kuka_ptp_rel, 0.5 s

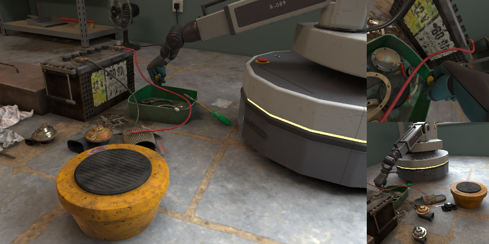R joints 43 69 88 -24 -38 10, 473 -457 104, -26 -15 -95, 71 -70 -8, 0, tips 18 49 120, 27 60 122, 4 33 113, -8 29 66, -17 31 59. Torso joints 16. Camera 793 685 517, -31 -84 -45, -94 34 3

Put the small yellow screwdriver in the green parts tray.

PTP_REL {A1 -0.05, A2 -4.06, A3 19.0, A4 -2.46, A5 3.67, A6 3.03}
SET_thumb({thumb_x 0.5, thumb_y 1.3, thumb_z -0.1})
SET_middle({middle_x -0.8, middle_y -1.3, middle_z -0.9})
SET_ring({ring_x -0.8, ring_y 0.0, ring_z -1.5})
SET_little({little_x -0.4, little_y -0.3, little_z -1.1})
